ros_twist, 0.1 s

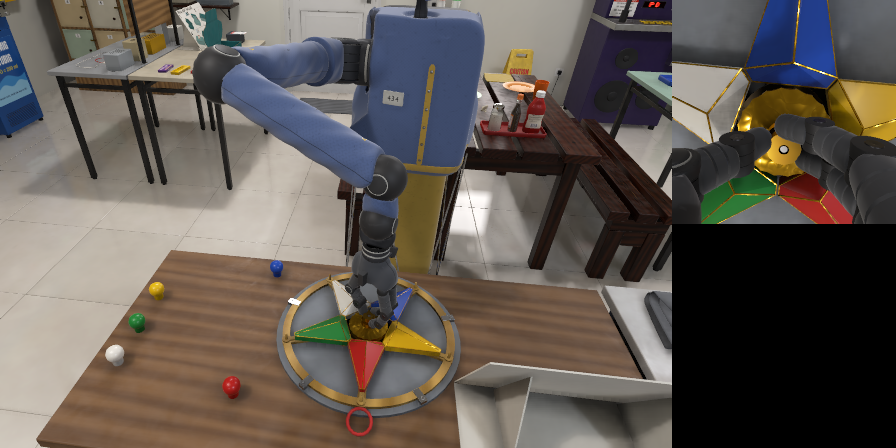R 754 -1 67, 0 0 -100, 47 88 0, 10, tips 0 -21 176, 15 2 174, -15 20 178. Base. Camera 1482 83 830, -80 -19 -57, -24 97 1

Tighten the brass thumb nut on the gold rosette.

twist: {linear: {x: 0.000, y: 0.000, z: 0.000}, angular: {x: 0.00, y: 0.00, z: 0.00}}
gripper: {position: 0.000}
thumb: {thumb_x: 0.000, thumb_y: 0.000, thumb_z: 0.000}
index: {index_x: 0.000, index_y: 0.000, index_z: 0.000}
middle: {middle_x: 0.000, middle_y: 0.000, middle_z: 0.000}
cmd_vel: {linear: {x: 0.000, y: 0.000}, angular: {z: 0.00}}
